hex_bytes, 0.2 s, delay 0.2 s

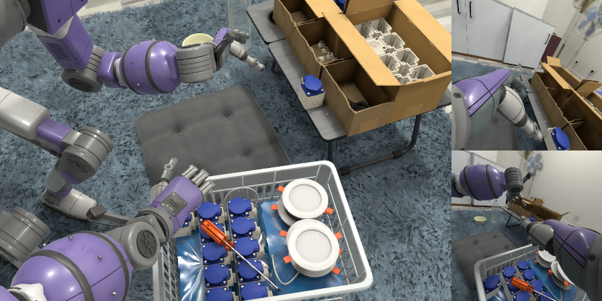R -125 731 400, -7 92 39, 65 -25 71, 0, tips 64 95 79, 23 81 105, 5 84 111, -13 79 106. L 31 707 791, 75 61 25, 31 0 -95, 96, tips 15 9 124, 21 -102 126, 4 -102 125, -12 -102 121. Camera 1166, -4 82 58, 100 4 0

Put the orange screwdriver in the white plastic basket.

8007FF800800800800FFF800800800800800800800800800800800800800801800800800800007800800800800800800800800800800800800
